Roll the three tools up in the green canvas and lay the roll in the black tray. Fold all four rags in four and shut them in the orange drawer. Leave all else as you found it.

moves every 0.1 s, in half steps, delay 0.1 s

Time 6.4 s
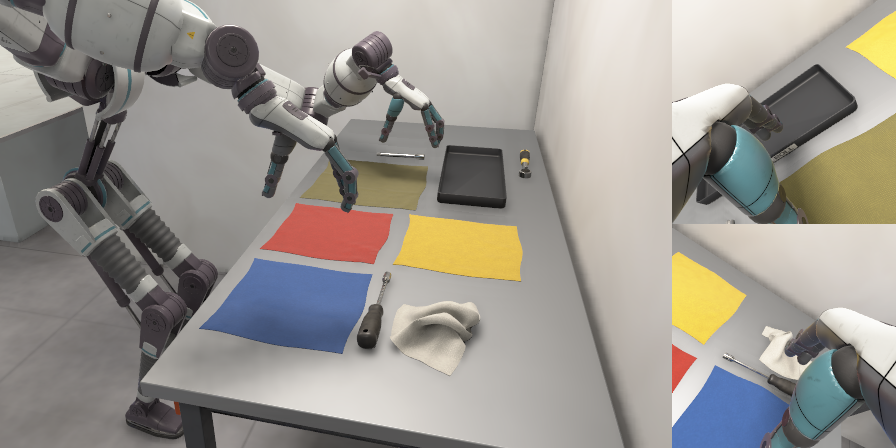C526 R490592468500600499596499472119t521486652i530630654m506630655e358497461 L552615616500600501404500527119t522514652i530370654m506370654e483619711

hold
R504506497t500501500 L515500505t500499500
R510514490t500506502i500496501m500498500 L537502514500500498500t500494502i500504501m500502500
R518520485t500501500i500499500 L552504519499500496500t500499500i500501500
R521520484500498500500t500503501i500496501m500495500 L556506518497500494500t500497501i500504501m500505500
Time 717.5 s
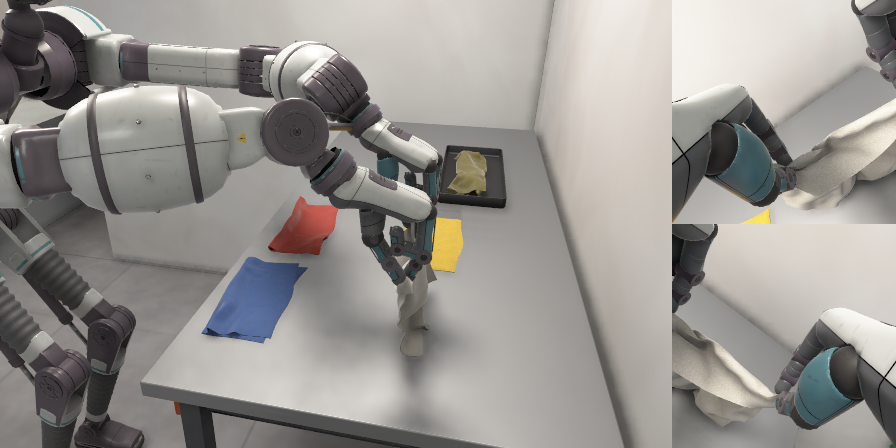C526 R525601417515599499598485490000t518550651i525565653m509556579e379556396 L535602463514599495406514530000t523452652i526432653m509444579e460564581

R475526509501500504500 L475524507501500504500e503506514
R475526507501500504500 L475526509503500506500
R475524509501500506500 L475524507
R475524509 L475526507501500504500
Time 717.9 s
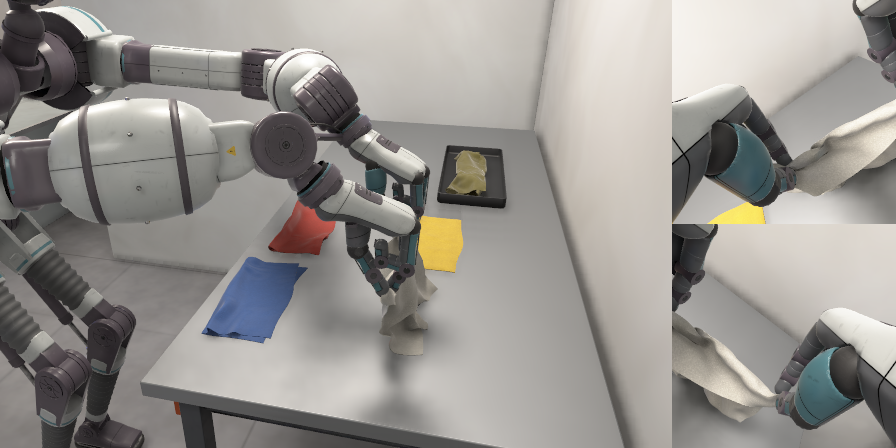C526 R519607418512599499599488490000t518550651i525565653m509556579e375558394 L529607464511599496405512530000t523452652i526432653m509444579e460566584

R475524507501500504500 L475524507501500504500
R474524505501500504500 L477522508501500506500
R477522506501500506500e489498494 L477522506
R477524506501500506500 L477524506503500506500
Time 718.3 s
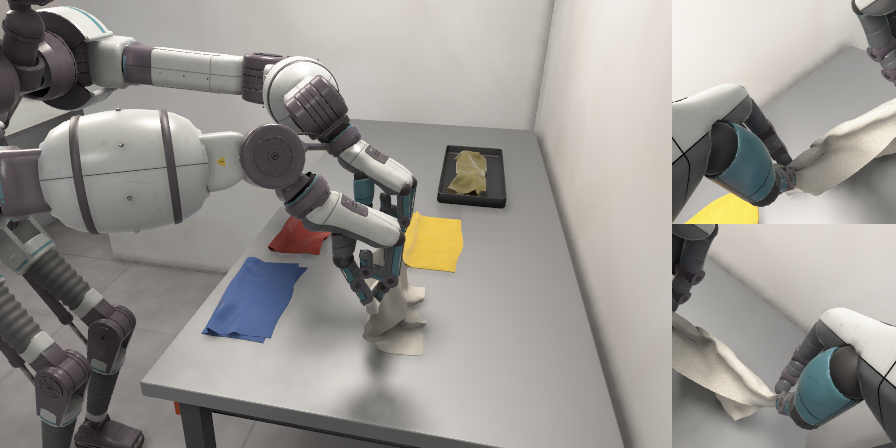C526 R514612420509600499599491490000t518550651i525565653m509556579e372559392 L524612466508600497405509530000t523452652i526432653m509444579e460569586

R477522508501500506500 L477524506503500506500
R477522506501500508500 L479522506503500508500e499504506
R477524506500500510500 L477524506501500508500e501504504
R477524506500500510500 L477522506502500510500
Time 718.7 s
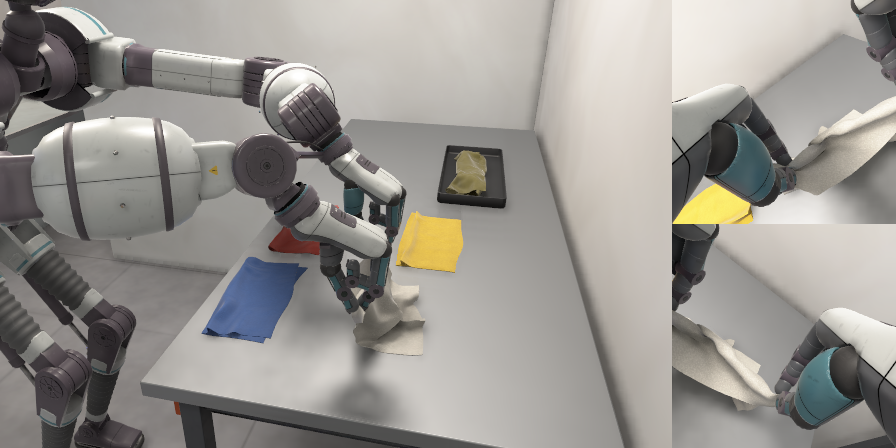C526 R509616421505600500599495490000t518550651i525565653m509556579e370559391 L519618467505600499405505530000t523452652i526432653m509444579e460572588

R477524506501500508500 L475524507504500509500
R477524506501500508500 L477524506503500508500
R475524509501500508500 L475524507503500508500
R475524509500500510500 L477524506504500509500
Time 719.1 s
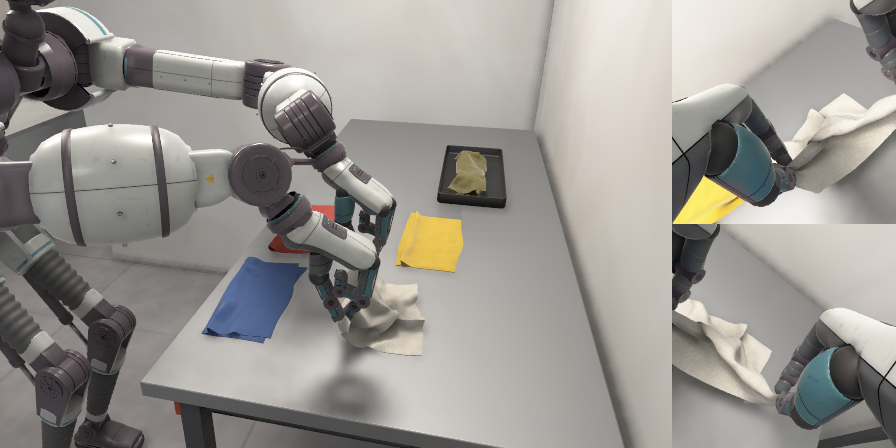C526 R504621422499600500599501490000t518550651i525565653m509556579e369560390 L514622469499600500405499530000t523452652i526432653m509444579e460573589

R477522508500500510500 L477522506502500510500
R479520506501500508500 L477520506501500508500
R479518506501500508500 L479518506503500508500
R481516506502500510500 L481516506503500508500
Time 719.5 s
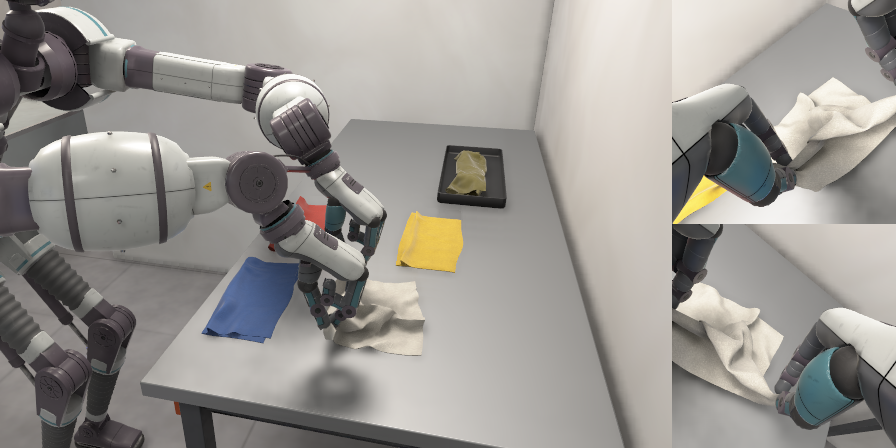C526 R499626424493600501599507490000t518550651i525566653m509556579e368561390 L509627470493600502405493530000t523452652i526432653m509444579e460576590

R483512505502500510500 L483514505503500508500
R485512505499500508500e500494500 L485512505501500508500e500500502
R487510504499500506500e500492500 L486510503501500508500
R489506504501500504500 L489506504
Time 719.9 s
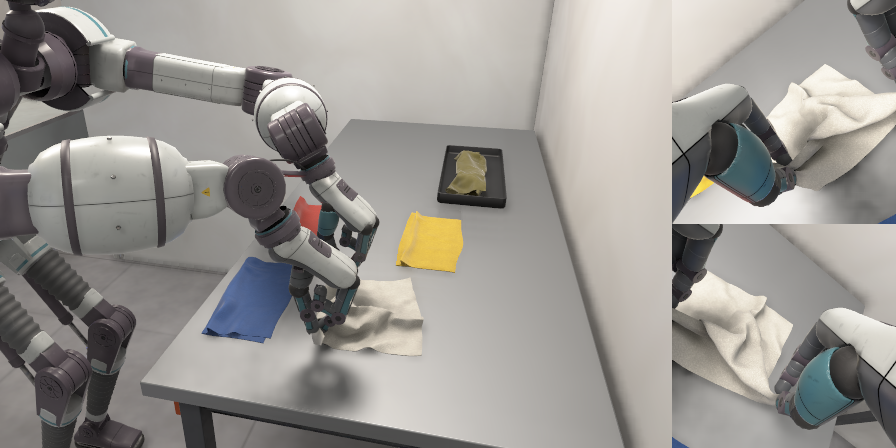C526 R495629425487599501599513490000t518551651i525566653m509556579e367562389 L505630471488599504405487530000t523452652i526432653m509444579e460577590

R488506502501500504500 L489506504503500504500
R488506502501500504500 L489506504501500504500
R490504502501500504500 L490504502501502504500
R492502501 L494504501
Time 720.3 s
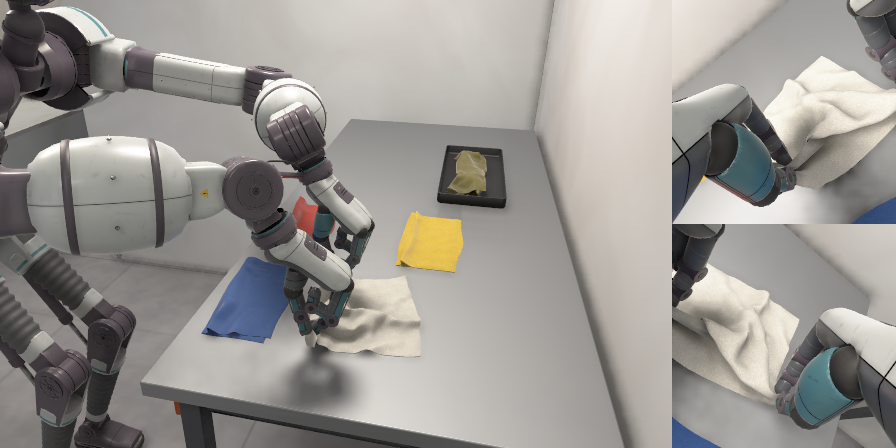C526 R492631426484599502598516490000t518551651i525566653m509556579e367561389 L502631472485599504406484529000t523452652i526432653m509444579e459578590

R496500501500500502500 L496500501500500502500
hold
hold
hold
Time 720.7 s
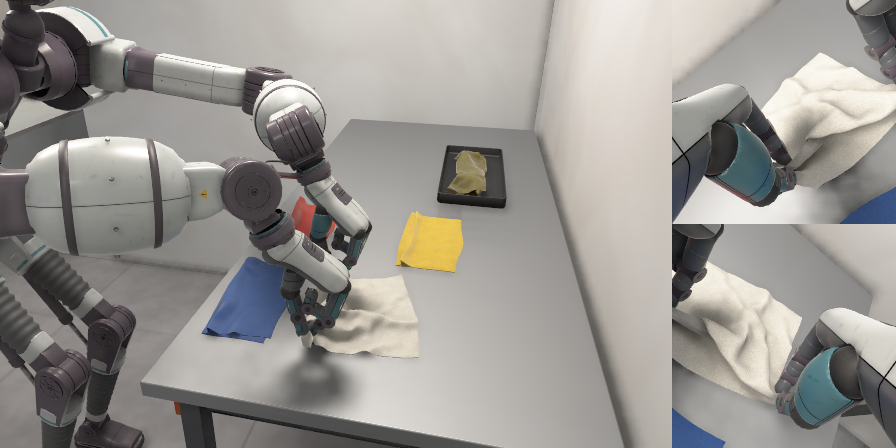C526 R491631426483598502598517490000t518551651i525566653m509556579e367561389 L501632472483598505406483530000t523452652i526432653m509444579e459578591

hold
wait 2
R500510500499496496500 L502510500499496496500
R502520502499492494500 L504520499499490494500
R500526500499490492500 L502526500499488492500
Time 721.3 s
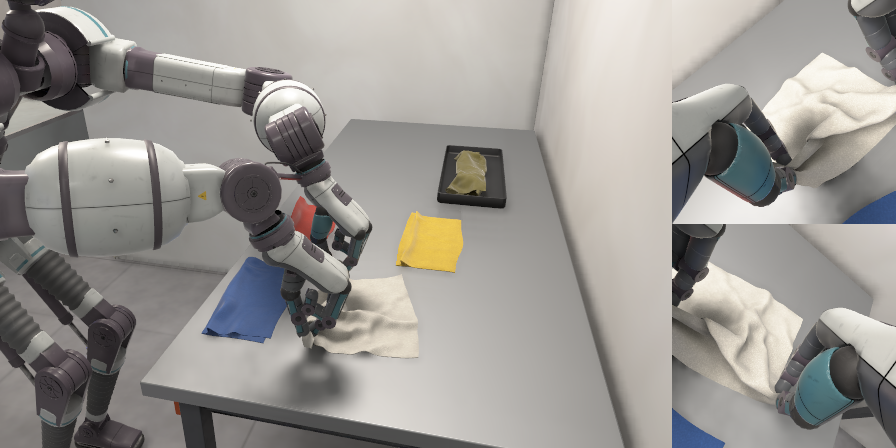C526 R491632426484599501598516492000t518551651i525566653m509556579e366562389 L501633472485599504405484528000t523452652i526432653m509444579e459578590

R502524500501490492500 L502522500499488492500
R500522500501490492500 L500522502499488492500
R500518500501490492500 L500520500499490492500
R498518500501490492500 L500518500499490492500
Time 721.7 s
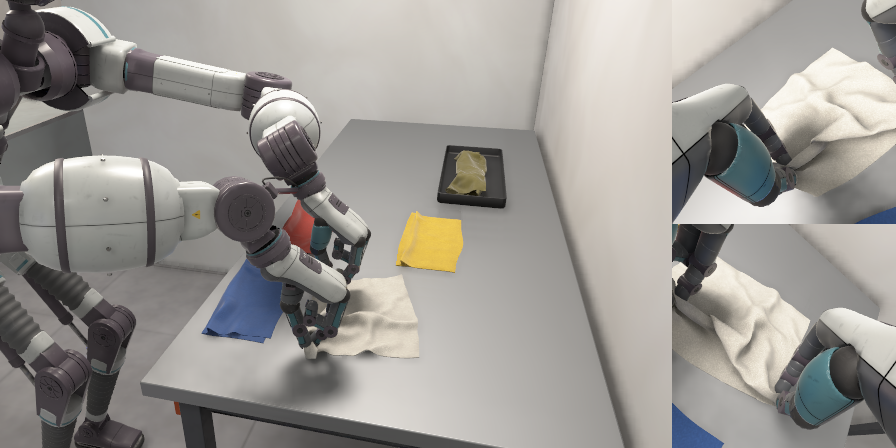C526 R492637426490599500599510499000t518551651i525566653m509556579e364564388 L502638472490599502402490520000t523452652i526432653m509444579e459581590

R498516498501490492500 L500516500499488492500
R500510498501492492500 L500512500499488492500e499502496
R500506500501492492500 L498506498499490492500t501484494i502515494e501498494
Rt505512496i502487495m500499503 L498502500501492496500t500487496i501512496
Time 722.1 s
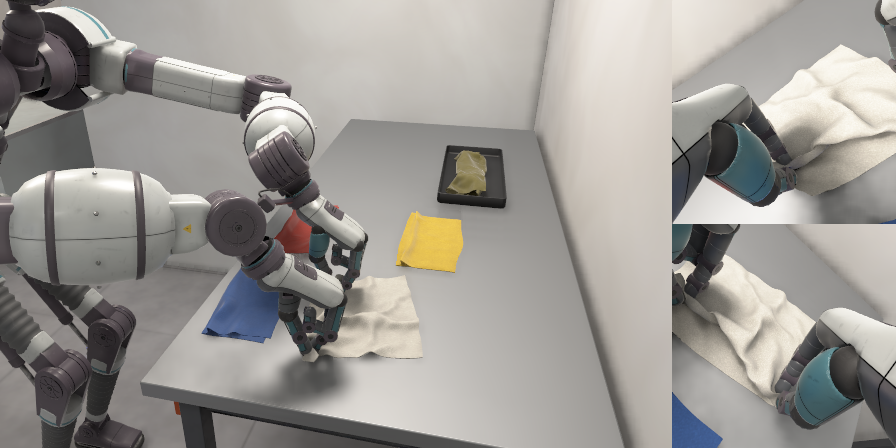C526 R492639426495600500600505506000t518551651i525566653m509556579e361567387 L502640472495600500401495512000t523452652i526432653m509444579e458583590

R498504500t504501500i500498499m500500507 L498504500t500489496i501511496
R496504499t504492502i499507501m500497510 L496504501500500500500t500493498i501507498m500500502
R494502499m499499510 L494504501t499500500i500499500m500500505
R494502499t504489502i498510502m499500507 L490504502t499509501i499491501m500503510
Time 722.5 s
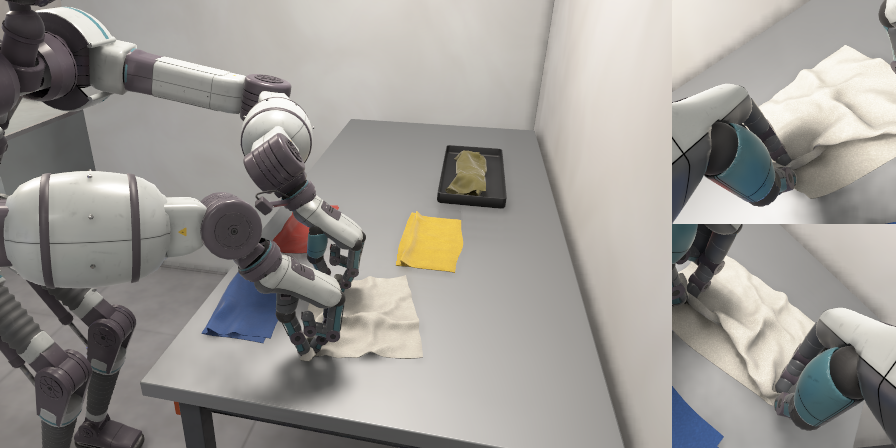C526 R491639426497600500600503507000t520547652i525569654m509553587e360567387 L502640472497600500401497510000t522452652i525432654m509445580e458583589

R494504499 L490504500t499506501i499494501m499501511
R491504498t500494500i498511501e493492497 L490504500t499510501i498491501
R491504498t499500500i499507501 L490504500i499493502m500500503
R491506498t499498500i498509501 L490506502t500506500i498490501m500500502
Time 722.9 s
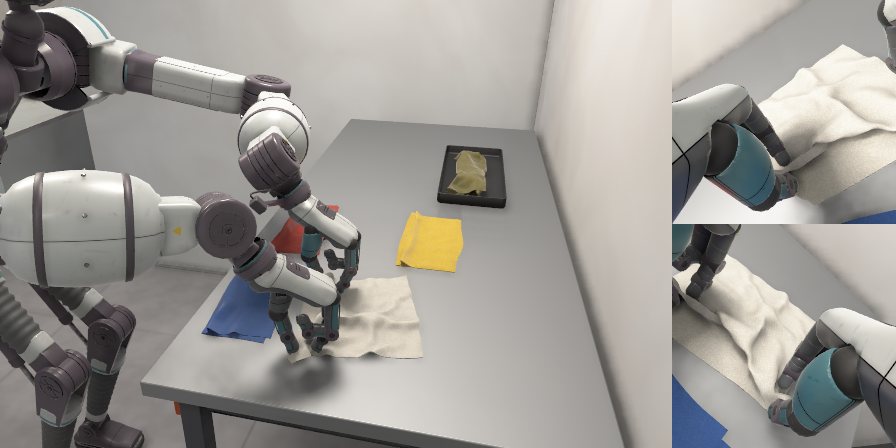C526 R489639426497600500600503507008t522538653i523578655m508554592e359567386 L499640472497600500401497510005t521461653i524424654m508446592e458583590

R494506499t500499500 L490506502t501501500i499493501
R494506499t500495500i499509500 L492506501t501503500i499491500m500499501
R496506499t500499500i499505500 L494506501t500501500i499494500
R496506499t500496500i499507499 Lt500505500i499493500
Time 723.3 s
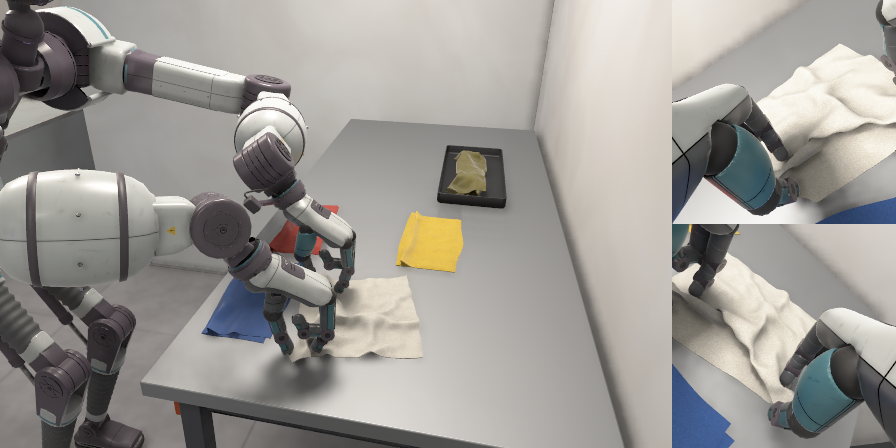C526 R488639426497600500600503507014t521535653i523584655m508554593e357566385 L497640472497600499401497510013t521464653i523416655m509446593e458584590

Rt500494500i499509499 L498506502t500507500i499490500
Rt500492500i498511499 L500506502t500510500i498487499
Ri499509500 Lt500509500i498485499
hold
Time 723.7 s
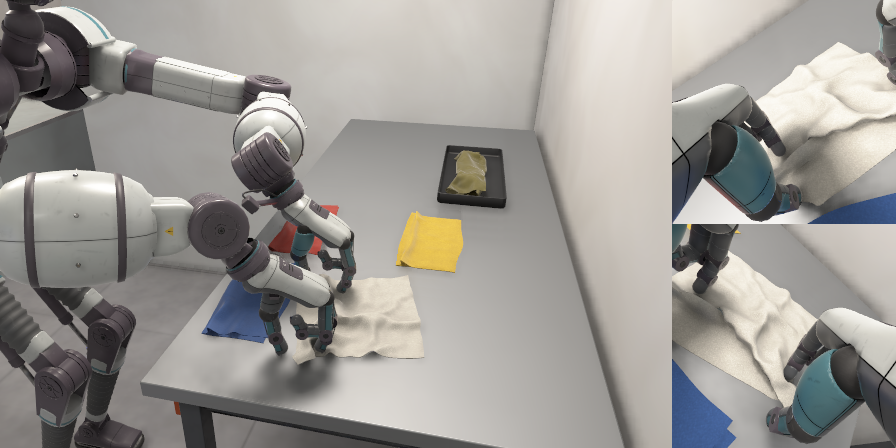C526 R487639426497600500600503507025t521529653i522593654m508554593e357566385 L497640473497600500401497510026t521473653i522407654m509445593e458584590

Rt500498500i499502501 Li499493500
R502500498i500500501 L502500500t500502500
R502494498t500503499i500502500 L502494500t500495500i500501501m500500499
R502484498t501507499i501496500m500500499 L502484500t501488499i502510500m500500496
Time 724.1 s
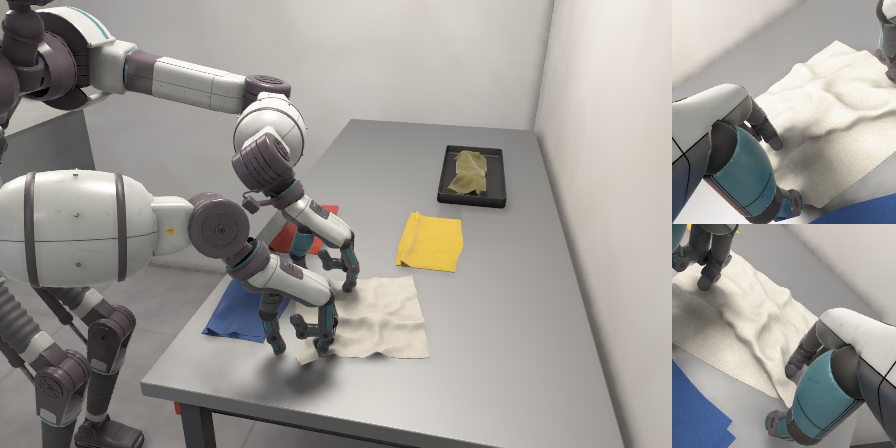C526 R487639426497600500600503507028t521527653i521595655m508554592e357566385 L497640473497600500401497510035t521477653i521398654m509445593e458584590

R500474500t501508499i501494499m500500496 L500474500t502481497i503519499
R498468500t500495500i500498500m500500501 L498468500t502481496i503520498m500500496
R500468500t499492501i499499501 L498468502t499513501i499497501m500500503e504478499
R502468498500504500500i499501501 L503470504500502500500m500500503e505476503
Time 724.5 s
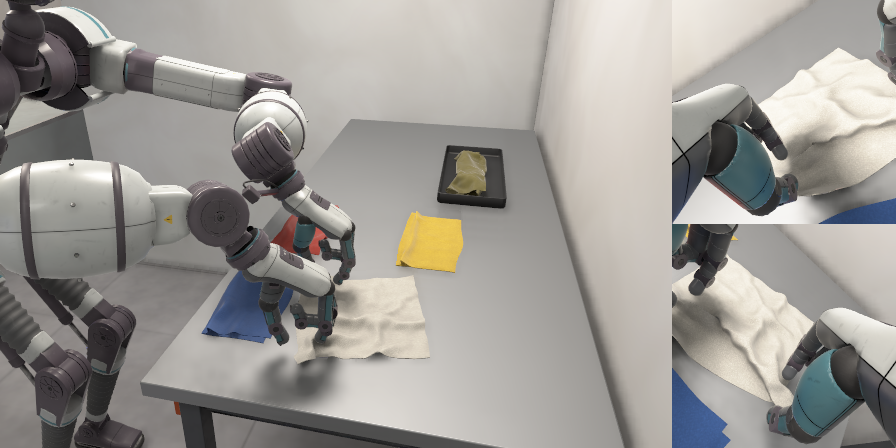C526 R487634426497600500600503507023t522530653i522592654m508554591e356565385 L497635473497600500401497510005t523458650i524418653m509445589e459582590

R504470497500508500500t500496500 L507468505500504498500
R506468497500510498500t500498500 L508468511500504498500m500500501
R508464497500512498500t500499500 L511462514500504498500
R511462494500512498500t500499500i500500499 L516462519500504500500
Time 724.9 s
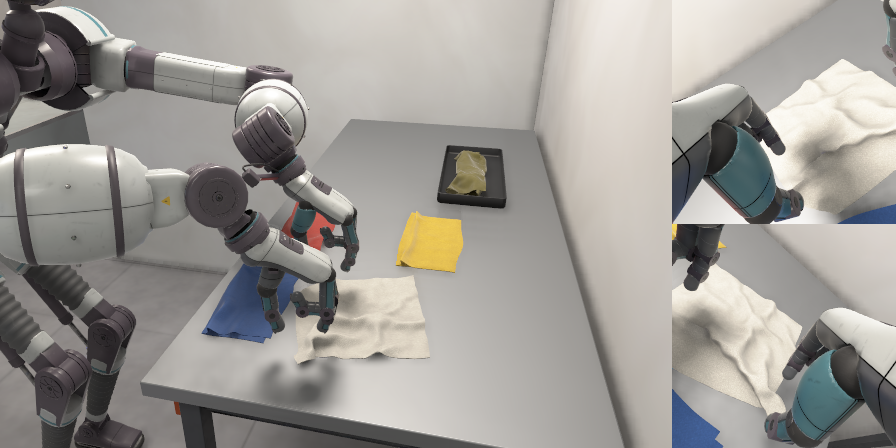C526 R488627425498600500600502502029t521524653i521593655m508554593e356563385 L498628474498600500401498512032t521478653i522406655m509445592e460578592

R513462492500512498500 L518460521500506498500
R514460489500512498500t500499500i500501500e509480502 L523458526500506498500
R516456489500512498500i500502500 L525454528500504498500e505470528
R518452489500510498500 L526452532500504498500
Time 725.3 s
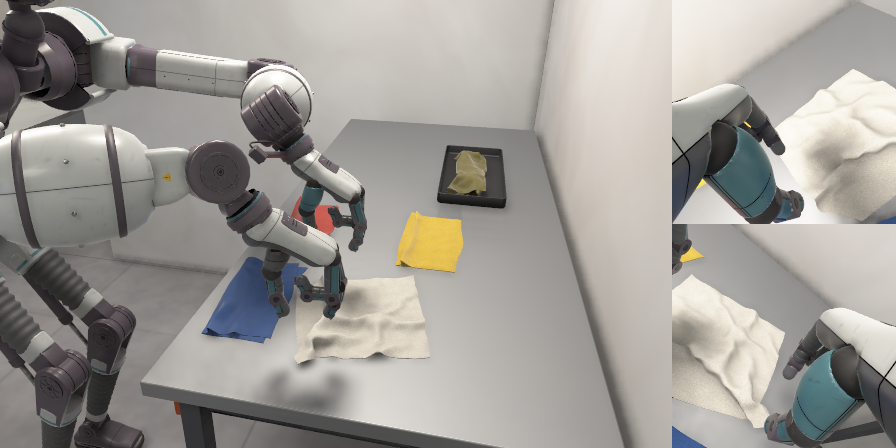C526 R491619423499600500600501493030t521523653i522593655m508554593e357560385 L502619479499600500401499516032t521479653i522406655m509446593e460574597

R518456489500510498500 L526452530500504498500
R511474492 L518470519
R506490497
hold
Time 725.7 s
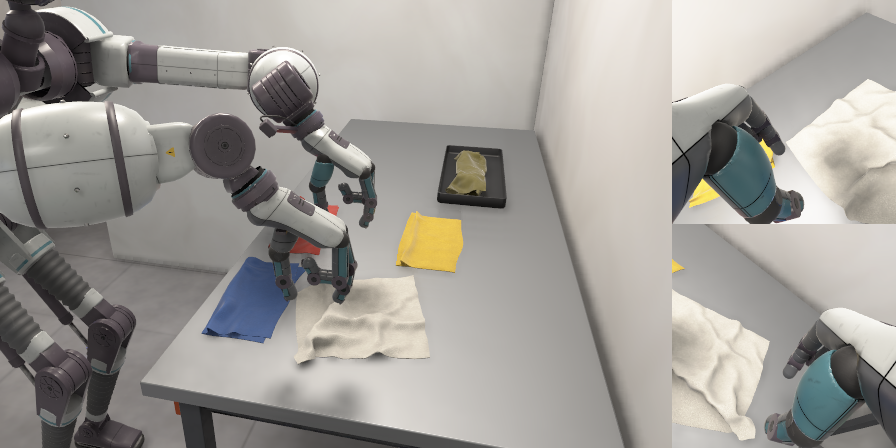C526 R494611421500600500599500487031t521523653i522594654m508554593e359557386 L506611484500600499402500518032t521479653i522406655m509446593e461569603

hold
hold
hold
L516500519500512500500i500499500
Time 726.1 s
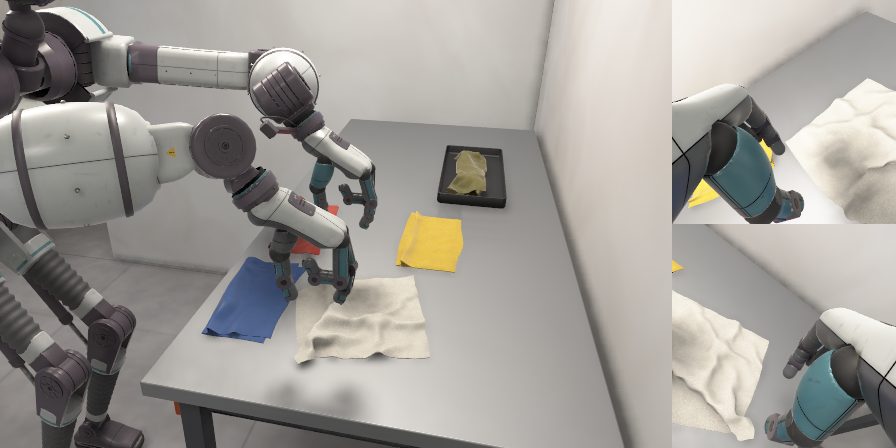C526 R494611421500600500599500487031t521523653i522594654m508554593e359557386 L506612484500600499402500518032t521479653i522406655m509446593e461569602

L533500535502524500500
L543500545502530500500t501501500i500498500e496496558
L540500541500530500500e496496554
L540500539500530500500t500502500
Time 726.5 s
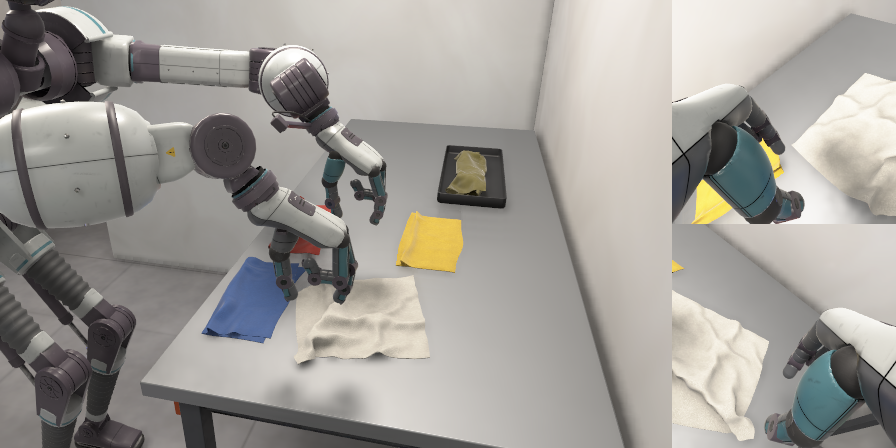C526 R494611421500600500599500487031t521523653i522594654m508554593e359557386 L513612490500600501406500534033t521479653i522405655m509446593e461569609

L537504538500530500500i500499500
L537502538500530500500i500499500
L537502536500528500500t500501500i500498500
L537500536500528500500t500501500
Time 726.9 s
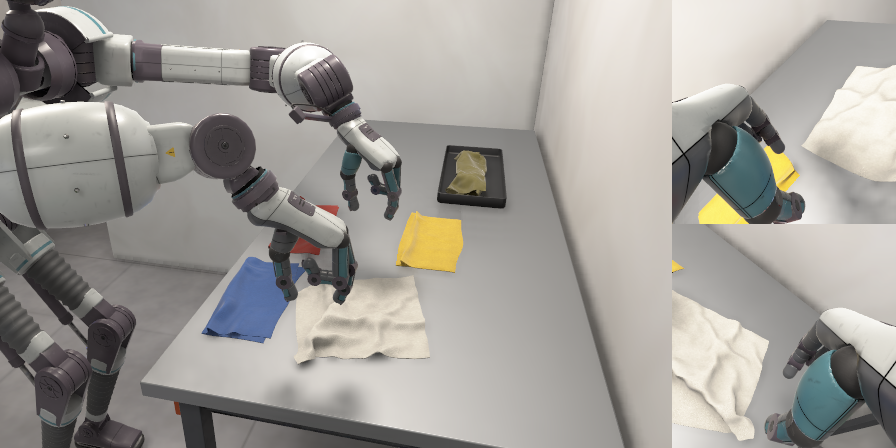C526 R494612421500600500599500487031t521523653i522594654m508554593e359557386 L520612498501600502415499553036t521481653i522404655m509446593e459570619

L535502534500530500500
L534502532500530498500t500502500i500499500e495500527
L534504528500528498500i500499500
L532504529500528500500i500498500
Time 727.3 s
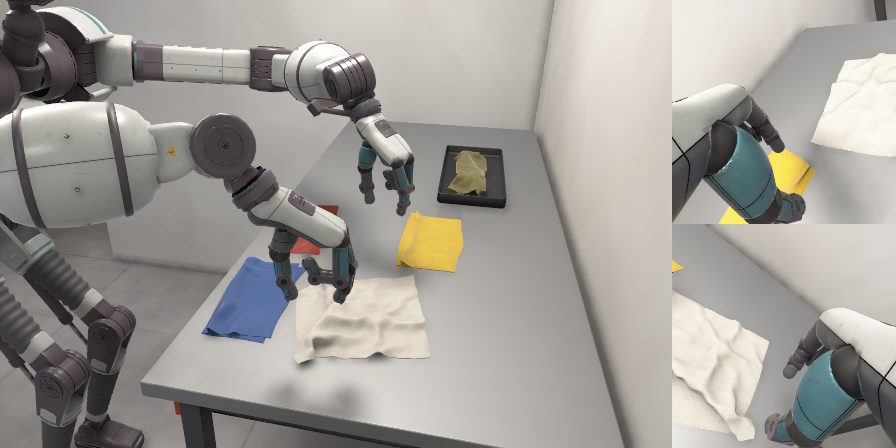C526 R494612421500600500599500487031t521523653i522594654m508554593e359557386 L527613505502600502429500570038t521482653i522402655m509446593e458570624

L531504527500528500500t500501500
L531504525500530500500t500501500
L531504523502530500500t500502500i500499500
L528504521502528500500i500499500
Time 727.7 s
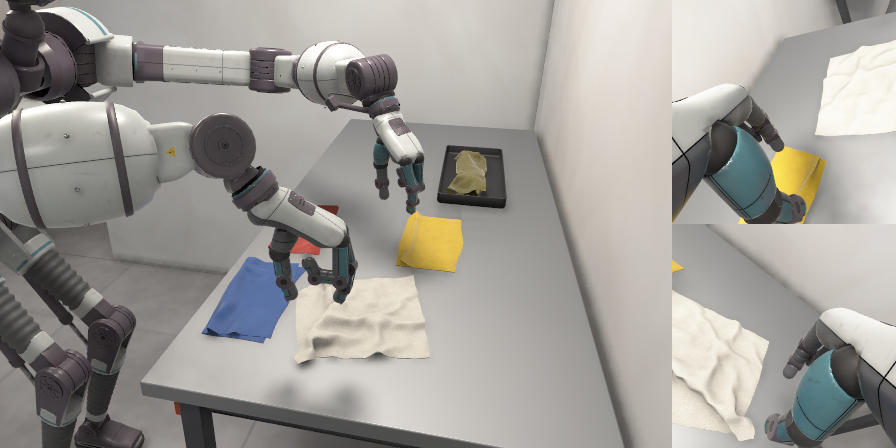C526 R494611421500600500599500487031t521523653i522594654m508554593e359557386 L534613511502600502445499584040t522483653i522401655m509446593e458572626

L526506520502528500500i500499500
L526508520500528500500i500499500
L526508520500526500500t500501500i500499500
L526512518500526498500e505502481
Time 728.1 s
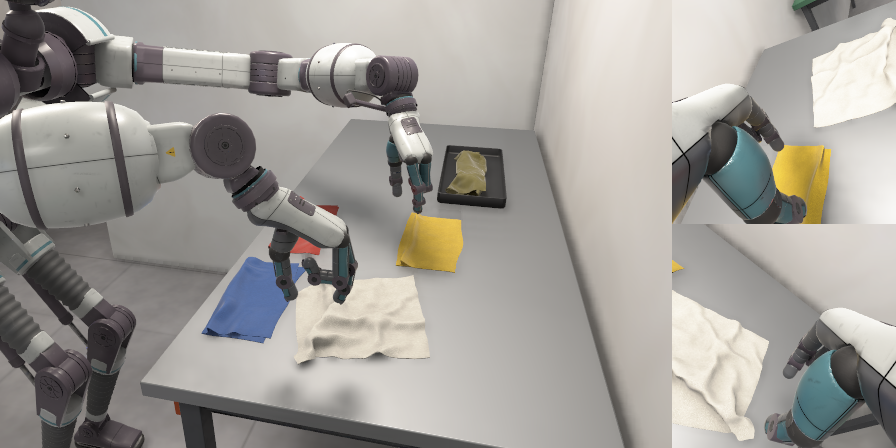C526 R494611421500600500599500487031t521523653i522594654m508554593e359557386 L539615515503600502463499593041t522485653i522400655m509446593e458573623

L525512516500526498500i500499500
L523516516502526498500
L523518516502524500500t500501500i500499500
L523522514502524500500
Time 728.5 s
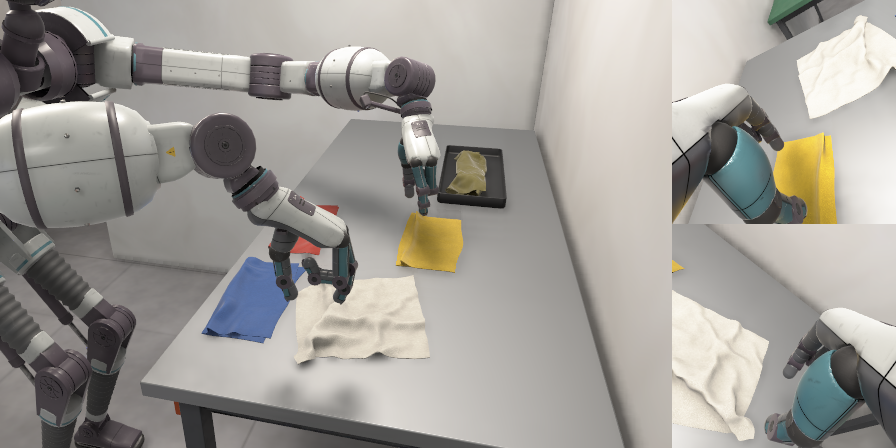C526 R494611421500600500599500487031t521523653i522594654m508554593e359557386 L544618518504600502482499598043t522485653i522399655m509446593e459574619

L523522512500526498500i500499500
L520524511500526498500
L520524511502526498500t500501500i500499500
L520526511502526498500
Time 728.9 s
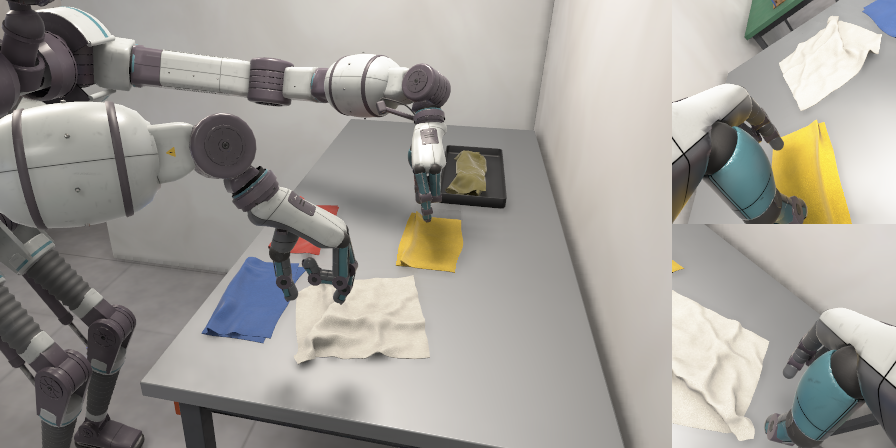C526 R494612421500600500599500487031t521523653i522594654m508554593e359557386 L549622521505600500500500600044t522486653i522398655m509446593e460576612

L520528509502526498500t500501500i500499500
L520528507502524498500
L517524505502524498500
L511516504502516500500
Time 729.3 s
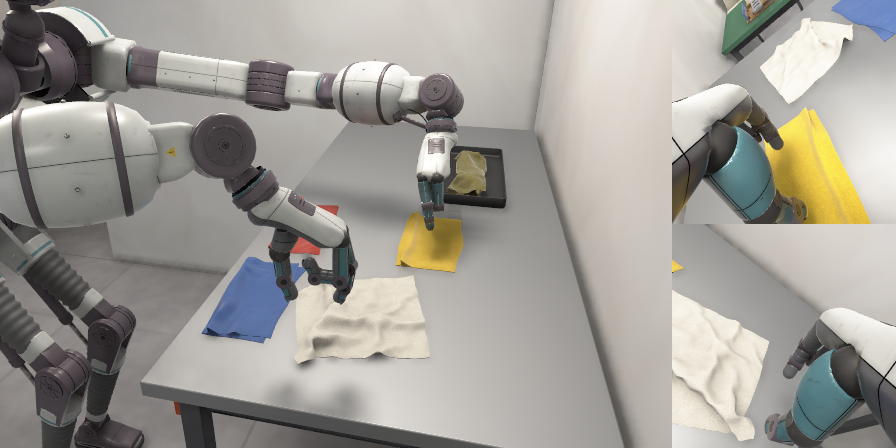C526 R494612421500600500599500487031t521523653i522594654m508554593e359557386 L553628523507600499519499598045t522487653i522397655m509446593e460576600

hold
hold
hold
L500510502
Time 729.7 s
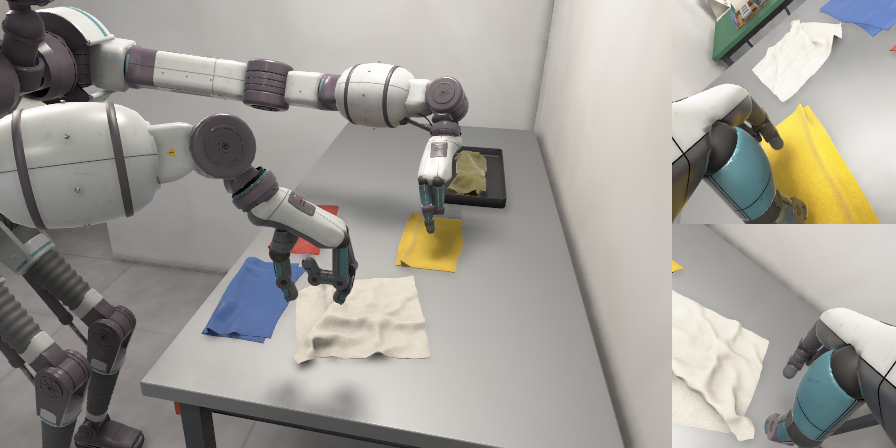C526 R494611421500600500599500487031t521523653i522594654m508554593e359557386 L554629523506600500524499597045t522487653i522397655m509446593e460574593

L500520502
L500524500
L500520502
L500518502
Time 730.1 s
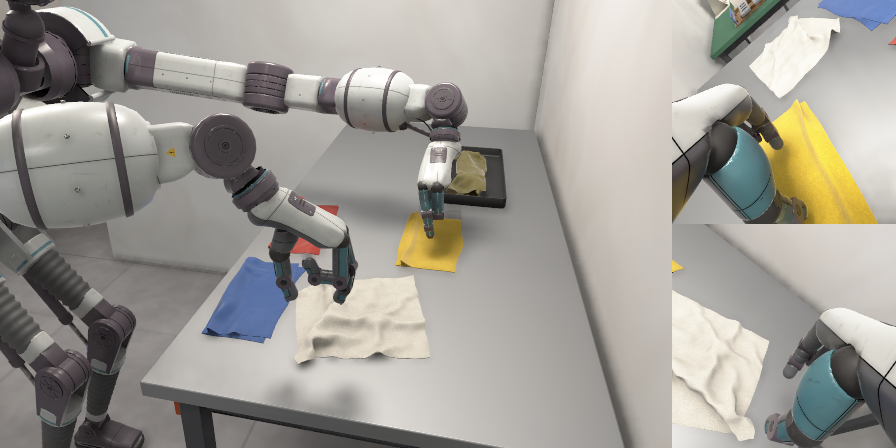C526 R494612421500600500599500487031t521523653i522594654m508554593e359557386 L554633523506600500524499597045t522487653i522397655m509446593e460576592

L500518502
L500516500
L500516502
L502516502
